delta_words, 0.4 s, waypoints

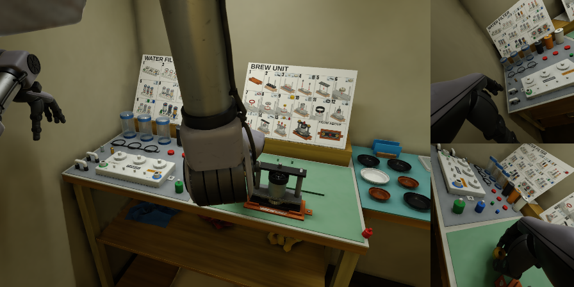R 47 523 719, 0 100 0, -27 0 96, 20, tips 15 28 124, 22 64 126, 5 62 125, -12 42 56, -28 39 51. L -480 333 724, 0 100 0, -3 0 -100, 96, tips 15 12 123, 26 -105 124, 5 -106 125, -16 -106 122, -40 -102 103. Base. Camera 569, 0 47 88, 100 -1 0

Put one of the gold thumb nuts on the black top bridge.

R right 22 up 82 near 7 ccw 17 close 15t502519494i499489496m500491496r500500500l500500500 L right 0 B500500500
